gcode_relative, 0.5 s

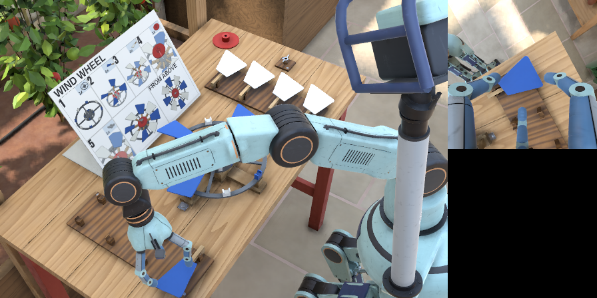R 336 502 94, -34 2 -94, 82 49 -29, 83, tips 0 -49 146, 43 25 147, -43 24 147. Base. Camera -113 916 1157, 37 -54 -75, -84 -55 -2

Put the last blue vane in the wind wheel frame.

G91 G1 X-9.4 Y1.4 Z-29.0 A0.4 B0.3 C0.0 S83.3
